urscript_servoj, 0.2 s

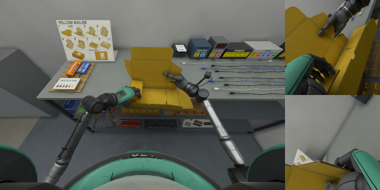R joints 2 24 -6 101 97 -31 34, 528 -133 993, 26 96 14, 94 -22 -25, 0, tips 16 41 124, 22 53 121, 1 57 127, -14 61 123, -27 67 110. L joints -9 19 -16 134 34 -59 -24, 383 48 925, 30 -22 -93, -60 71 -36, 59, tips 15 -11 124, 21 -84 125, 4 -86 125, -13 -81 122, -27 -84 110. Torso joints 313. Base. Head 0 50. Camera 100 -1 1360, 60 0 -80, 0 -100 0
servoj([0.0406, 0.4155, -0.0970, 1.7656, 1.6948, -0.5457, 0.5991]) # right
rq_move(255) # right
set_thumb([0.016, 0.041, 0.124]) # right
set_index([0.022, 0.053, 0.121]) # right
set_middle([0.001, 0.057, 0.127]) # right
set_ring([-0.014, 0.061, 0.123]) # right
set_little([-0.027, 0.067, 0.110]) # right
servoj([-0.1498, 0.3391, -0.2821, 2.3304, 0.5869, -1.0377, -0.4183]) # left
rq_move(97) # left
set_thumb([0.015, -0.011, 0.124]) # left
set_index([0.021, -0.084, 0.125]) # left
set_middle([0.004, -0.086, 0.125]) # left
set_ring([-0.013, -0.081, 0.122]) # left
set_little([-0.027, -0.084, 0.110]) # left
set_torso([0.313])
set_base([0.000, 0.000, 0.0000])
set_head([-0.0013, 0.8741])

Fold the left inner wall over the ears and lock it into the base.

servoj([0.0394, 0.4175, -0.1089, 1.7537, 1.6838, -0.5474, 0.6127]) # right
set_thumb([0.017, 0.061, 0.115]) # right
set_index([0.020, 0.041, 0.114]) # right
set_middle([0.002, 0.051, 0.124]) # right
set_ring([-0.013, 0.056, 0.122]) # right
set_little([-0.028, 0.063, 0.109]) # right
servoj([-0.1187, 0.3588, -0.2811, 2.2932, 0.6558, -1.0272, -0.4579]) # left
rq_move(191) # left
set_thumb([0.017, -0.038, 0.119]) # left
set_index([0.020, -0.069, 0.124]) # left
set_middle([0.004, -0.076, 0.124]) # left
set_ring([-0.013, -0.079, 0.122]) # left
set_little([-0.027, -0.081, 0.109]) # left
set_head([0.0007, 0.8726])
